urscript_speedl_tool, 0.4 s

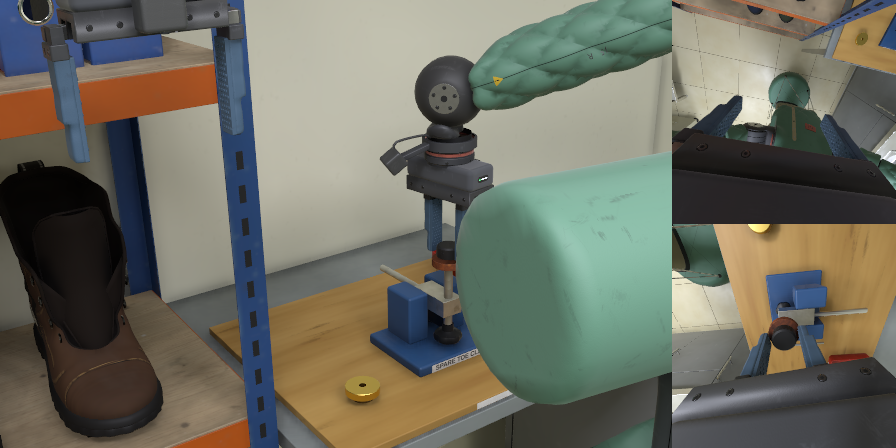R 133 430 1010, 0 100 0, -65 0 76, 39. L -140 152 600, 0 100 0, 86 0 52, 110. Base. Camera 1515, -1 36 93, 100 4 0

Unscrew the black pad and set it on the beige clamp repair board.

speedl(in_tool([0.004, 0.000, -0.001, 0.00, 0.00, 0.82]), a=5) # right
rq_move(255) # right
speedl(in_tool([-0.001, -0.004, 0.000, 0.00, 0.00, 0.00]), a=5) # left
rq_move(0) # left
set_base([0.000, 0.000, 0.000])
